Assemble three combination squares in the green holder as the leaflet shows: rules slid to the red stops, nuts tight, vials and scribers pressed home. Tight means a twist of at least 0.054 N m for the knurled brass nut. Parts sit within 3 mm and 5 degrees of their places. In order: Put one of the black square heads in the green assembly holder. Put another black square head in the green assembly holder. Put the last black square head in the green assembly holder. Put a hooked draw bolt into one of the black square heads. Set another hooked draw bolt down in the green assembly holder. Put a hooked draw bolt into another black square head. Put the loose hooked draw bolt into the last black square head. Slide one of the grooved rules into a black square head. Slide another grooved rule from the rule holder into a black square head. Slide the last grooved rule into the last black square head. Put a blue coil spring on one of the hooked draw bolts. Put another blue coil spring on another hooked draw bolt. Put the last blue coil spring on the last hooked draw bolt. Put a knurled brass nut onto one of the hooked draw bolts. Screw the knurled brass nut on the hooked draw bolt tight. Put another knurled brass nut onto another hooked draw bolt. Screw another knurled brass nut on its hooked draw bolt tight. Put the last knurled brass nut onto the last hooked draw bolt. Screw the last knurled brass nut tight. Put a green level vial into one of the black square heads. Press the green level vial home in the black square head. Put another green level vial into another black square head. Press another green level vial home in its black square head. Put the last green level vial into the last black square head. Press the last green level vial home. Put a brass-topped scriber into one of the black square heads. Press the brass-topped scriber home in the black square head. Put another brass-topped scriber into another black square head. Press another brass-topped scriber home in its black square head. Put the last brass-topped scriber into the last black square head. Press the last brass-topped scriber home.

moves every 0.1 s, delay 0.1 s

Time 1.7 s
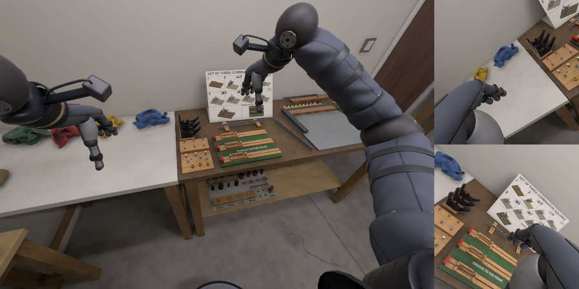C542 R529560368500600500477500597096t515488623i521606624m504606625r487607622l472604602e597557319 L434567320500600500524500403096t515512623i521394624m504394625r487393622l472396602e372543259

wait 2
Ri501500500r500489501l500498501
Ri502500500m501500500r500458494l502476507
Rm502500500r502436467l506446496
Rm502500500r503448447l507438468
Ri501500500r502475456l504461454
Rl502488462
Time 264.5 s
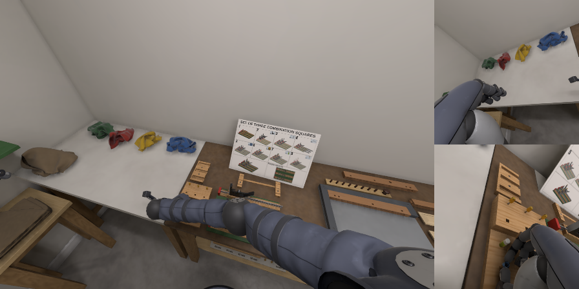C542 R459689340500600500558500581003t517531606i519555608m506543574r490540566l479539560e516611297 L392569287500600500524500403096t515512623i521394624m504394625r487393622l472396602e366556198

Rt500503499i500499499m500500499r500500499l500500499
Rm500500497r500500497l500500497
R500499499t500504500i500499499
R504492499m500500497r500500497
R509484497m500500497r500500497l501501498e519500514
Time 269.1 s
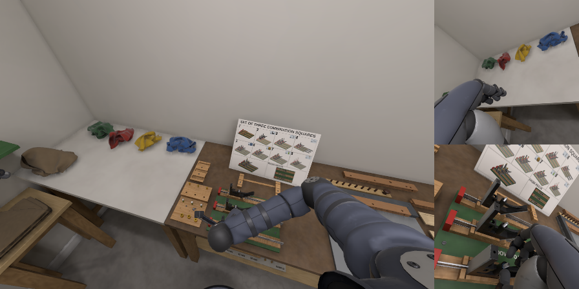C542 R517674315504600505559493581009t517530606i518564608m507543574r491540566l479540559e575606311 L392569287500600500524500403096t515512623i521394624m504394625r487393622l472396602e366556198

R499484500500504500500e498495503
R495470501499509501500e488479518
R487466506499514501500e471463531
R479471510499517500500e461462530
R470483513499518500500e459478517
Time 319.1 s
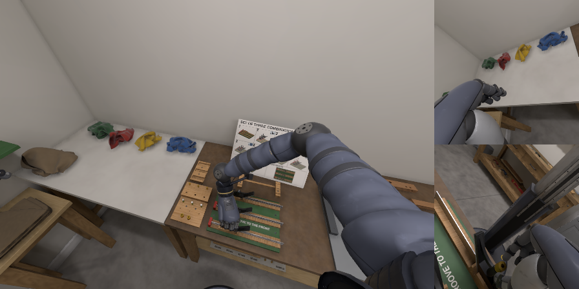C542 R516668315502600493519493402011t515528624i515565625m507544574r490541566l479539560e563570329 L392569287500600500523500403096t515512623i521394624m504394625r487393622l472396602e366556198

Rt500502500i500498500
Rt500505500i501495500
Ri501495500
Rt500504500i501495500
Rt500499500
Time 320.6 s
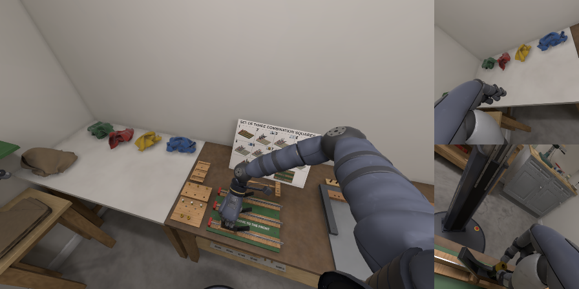C542 R516668315497600494445493416002t513534624i517558625m507544567r490540560l479539554e581570325 L392569287500600500523500403096t515512623i521394624m504394625r487393622l472396602e366556197

R500499499500551500500
R500499499501547500500m500500497r500501498l500501498
R499500499501541500500
R499499499500530501500
R499499500500521501500t505514496m500501499r500501499l500501499e495489504
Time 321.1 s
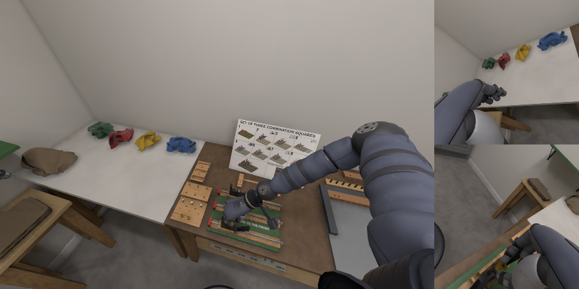C542 R516668315494600499401494488003t514534624i517558625m507544563r490541557l478541551e595563320 L392569287500600500524500403096t515512623i521394624m504394625r487393622l472396602e366556198

R499500500500517500500t505512496i501490496e501498500
R500500500501516499500t505513496i501489496
R500500499501516500500t504514496r500501499e507506496
R499499500500519500500t503512497i501491497e511511493
R498499500500532500500t503507498i501495498e517526486
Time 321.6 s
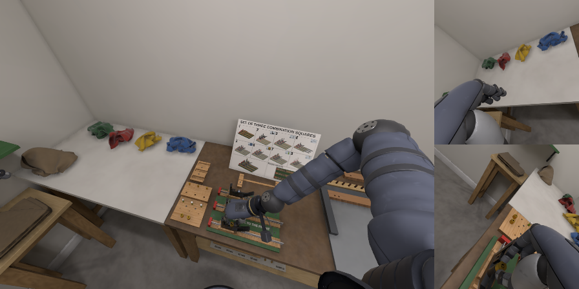C542 R516668315493600501402493521003t515533624i516558625m507545563r490542556l478542551e595562320 L392569287500600500523500403096t515512623i521394624m504394625r487393622l472396602e366556198

R498500500501546500500i501496499m500500501r500500501l500500501e523545477
R500501499501552500500t503509497i500495498
R501500499500554500500t503512496i500494498r499500500e490547491
R498500500500554500500t503512497i501491497
R497500501501554500500t503512497i502489497m500500499e464546500
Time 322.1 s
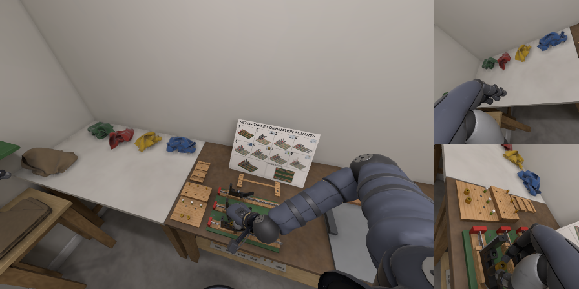C542 R516668315497600505454494589003t516534624i516559625m507545563r490543556l478542551e599582313 L392569287500600500524500403096t515512623i521394624m504394625r487393622l472396602e366556198

R498500500501554499500t503513496i502488496l501500499
R498500500501553499500e456539498
R498500500501549500500
R497500500501544500500e462519502
R497501500500544500500e453490522
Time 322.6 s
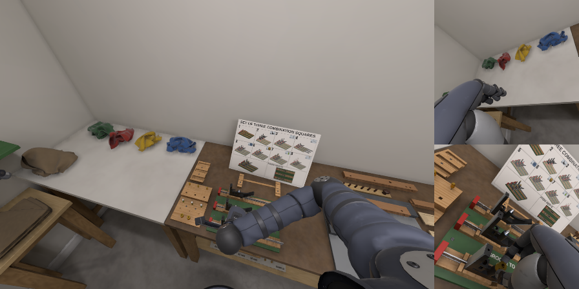C542 R517668315503600505546494589003t516534624i516559625m507545563r489543556l478542551e581604311 L392569287500600500524500403096t515512623i521394624m504394625r487393622l472396602e366556198

R497500502501546500500e451475529
R498500503501542499500e465481518
R498500502500525499500
R499500502500509500500
R500500501500502501500
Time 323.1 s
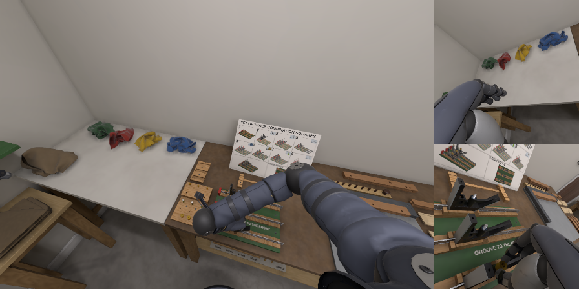C542 R517669315507600503589492544003t515534624i516559625m507545563r489543556l478542551e563599319 L392569287500600500524500403096t515512623i521394624m504394625r487393622l472396602e367556197

Rt503512497r500501500
Rt503506498i501493498
Rt502505499i500495499m500500501l500500501
Rt501503499i500497499
Rt500501500i500499500m500500499r500499500l501500500
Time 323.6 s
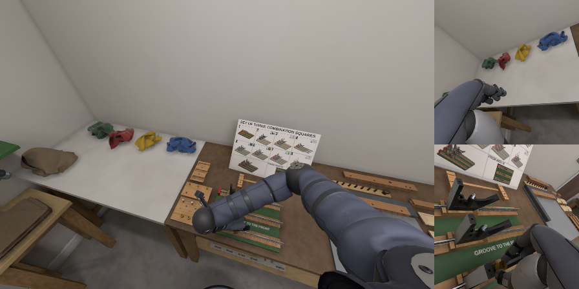C542 R517669315507600502590493544004t516534624i516560626m507545563r490543556l478542551e563599319 L392569287500600500524500403096t515512623i521394624m504394625r487393622l472396602e366556197

Rt500499500i500500499m500500499l500500499
Rt500497500i500502500
Rt500497500i500503500
hold
Ri500502500m500499503r500499502l501500501
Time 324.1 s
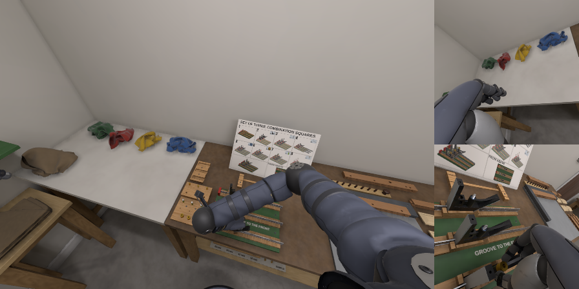C542 R516669315507600503590493544008t515531624i516562626m507545562r490542556l478542550e563599319 L392569287500600500524500403096t515512623i521394624m504394625r487393622l472396602e366556197

Rt500499500m500499507r500499504l501498505
R500499499500490500500t500499500i500501500m500499505l501498504
R500498499500469500500m500498505r500499506l501498506e502482510
R501498500500453500500t500499500m499500506
R501498500500447500500r500499505l500500504e512468514
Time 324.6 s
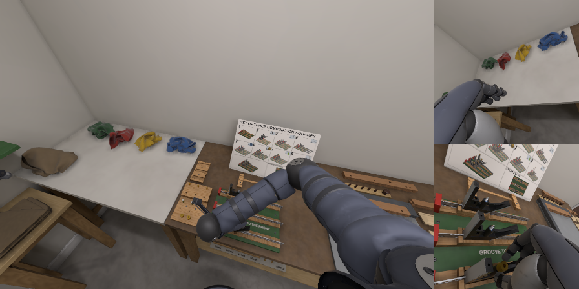C542 R516668315505600505572493569009t515530624i516564626m507543569r490541562l479539556e563595321 L392569287500600500523500403096t515512623i521394624m504394625r487393622l472396602e366556197

R501498499500446501500r500500502l500500502e526476506
R501498499499447501500m500500502r500500502l500500502e547486495
R501498499499447500500m500500501e562491485
R501498500500446501500e568489476
R501498500500446501500e567487470
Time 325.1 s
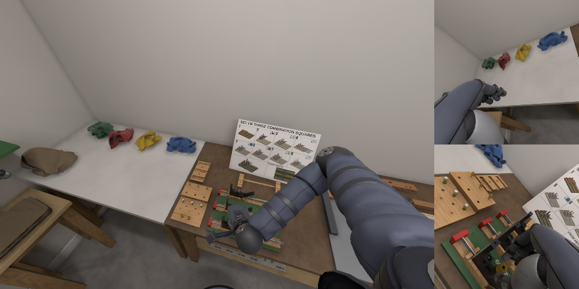C542 R516667315500600506480494598010t515529624i516564626m506543574r490540566l478539560e582584321 L392569287500600500523500403096t515512623i521394624m504394625r487393622l472396602e366556197

R501498501500447501500e557482471
R500498501500447502500
R499499502500446502500
R499500502499446501500
R499500503499447501500
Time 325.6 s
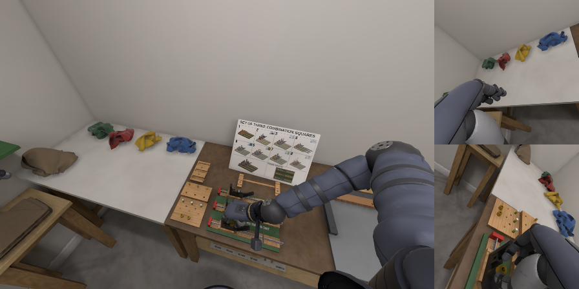C542 R516667315494600503406494534010t515529624i516564626m506543574r490540566l478539560e604572313 L392569287500600500524500403096t515512623i521394624m504394625r487393622l472396602e366556198

R499500504499451501500
R500500504499457500500e464481520 Le500500501
R500501502499462500500e475495512
R501502500500459500500e479507509 Le500501501
R500501500500453500500e480517507
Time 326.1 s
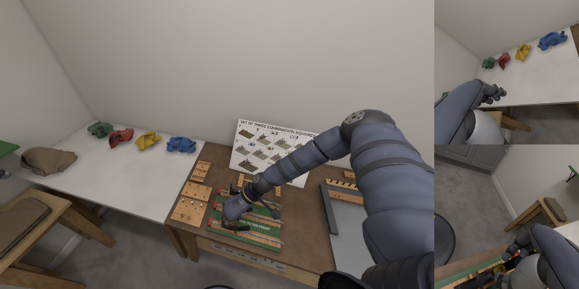C542 R516666315494600497413493452010t515529624i516564626m506543574r490540566l478539560e588558324 L392568287500600500523500403096t515512623i521394624m504394625r487393622l472396602e366555198

R500502501500448499500e478525506
R500503501500447499500e472528506
R499503501499447499500e465525506
R499502500499446500500
R499501499500458500500
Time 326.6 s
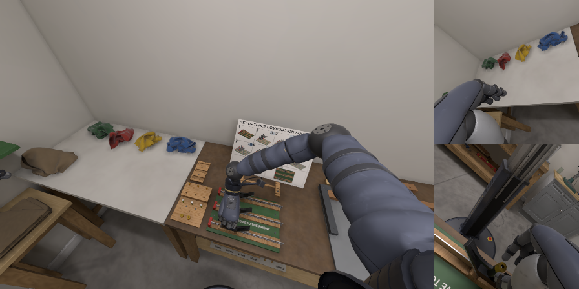C542 R516668315500600493491493401010t515529624i516564626m506543574r490540566l478539560e574570327 L392569287500600500524500403096t515512623i521394624m504394625r487393622l472396602e366555197

R499500499500480500500
hold
hold
hold
hold
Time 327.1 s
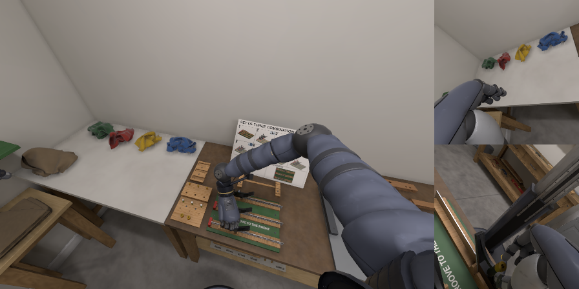C542 R516668315501600493519493402010t515529624i516564626m506543574r490540566l478539560e564571329 L392569287500600500523500403096t515512623i521394624m504394625r487393622l472396602e366555197

Rt500504500i500495500
hold
Rt500504500i500494500
Rt500504500i501494500
Rt500501500i501496499
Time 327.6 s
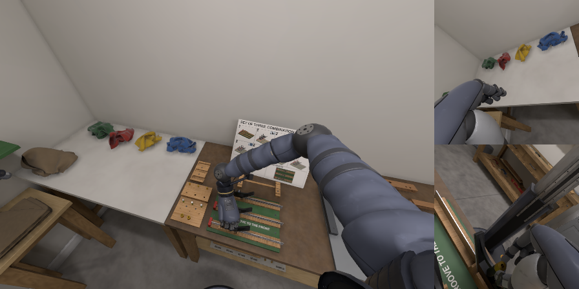C542 R516668315501600493519493402005t515532624i516560626m506543574r490540566l478539560e564571329 L392569287500600500524500403096t515512623i521394624m504394625r487393622l472396602e366555197

Rt500506498i501493497m500500498r500500499l501500499
Rt501511496i502489495m500500497r500500497l501500497
Rt501513496i501488496m500500497
R500500500500503500500t501513496i502488496m500500497r500500497
R500500500500522500500m500500497r500500497l501501497
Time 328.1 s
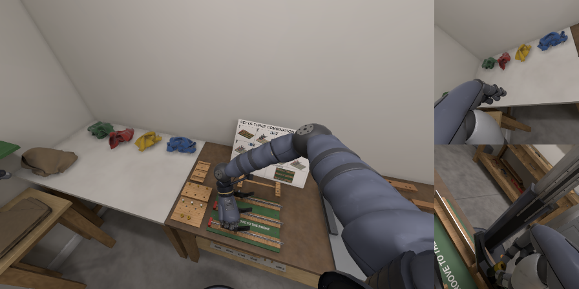C542 R516668315501600493518493402003t515533624i516558625m506544571r490540563l479539557e564571329 L392569287500600500524500403096t515512623i521394624m504394625r487393622l472396602e366555197

R501500500500543500500m500500497
R502500500500552500500t502513496i502487495m500500497r500500497
R502500500500554500500m500500497r500501497l500500498
R502500499500554500500t504513496m500500497l500500498
R501500499500554500500m500500497r500501497l500500498
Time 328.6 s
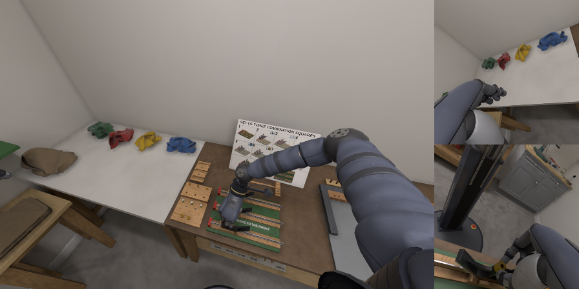C542 R516669315496600494441493420002t514534624i516557625m506544567r490541559l479540554e583571324 L392569287500600500523500403096t515512623i521394624m504394625r487393622l472396602e366555197

R500499499500552500500
R500500499501548500500m500501497r500501498l500501499
R500500498500538501500
R499499498500526501500
R499499499500519501500t504513496i502488496r499501499l500501499e494492504
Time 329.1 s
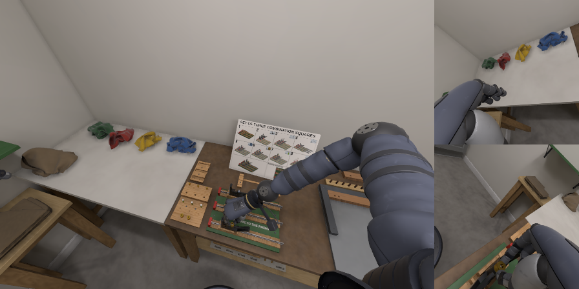C542 R516669315493600499401493490003t514533624i516557625m506545563r490542556l478541552e595563320 L392569287500600500524500403096t515512623i521394624m504394625r487393622l472396602e366555197

R500499500500517500500e504500498
R501500500500516499500t504512497i502491497
R501500499501516500500t503512496r500501500e505505497
R500500499500521500500t502508498i500494498e511514492
R498500499500535500500t502507498i500494498e521531483
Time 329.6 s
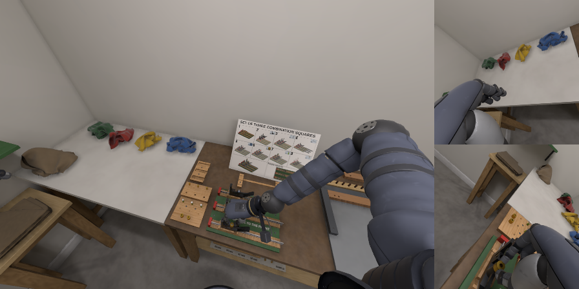C542 R516668315493600502403493523003t515534624i517557625m506545563r490543556l478542551e595562320 L392569287500600500524500403096t515512623i521394624m504394625r487393622l472396602e366555197

R499500499500547500500t503509497i501493497e520547477
R501500499500553499500t504512496i501493497
R500501500501554499500t504514496i501491497
R497500500501554500500i502489496e471547499
R497500500501554500500t503514496
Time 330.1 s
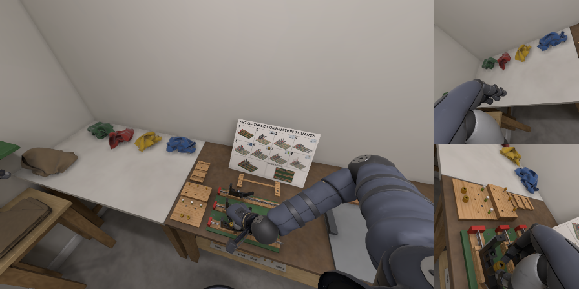C542 R516668315498600505457494590002t516534624i516557625m506545563r490543556l478542551e599583313 L392568287500600500524500403096t515512623i521394624m504394625r487393622l472396602e366555198

R497500501501554500500e458544498
R497500501501553500500e456537498
R496500501501548500500
R495500500501544500500e461515504
R496501500501544500500e452486524
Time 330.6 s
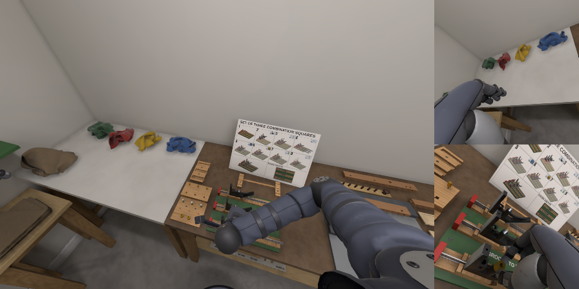C542 R517669315504600505548494587002t515535624i516558625m506545563r490543556l478542551e580604311 L392569287500600500524500403096t515512623i521394624m504394625r487393622l472396602e366555197

R496500503501547500500e453475528
R497500504501540500500e469483517
R497500503500521500500
hold
Rt504511496i502486495
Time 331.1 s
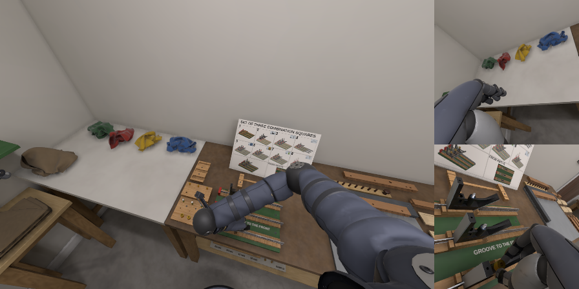C542 R517668314507600502589493544001t515535624i516558625m506545563r490543556l478542551e564598319 L392569287500600500524500403096t515512623i521394624m504394625r487393622l472396602e366555197

hold
hold
Rt502510497i502487496
Rt501505498i501494498
Rt500499500i500499500
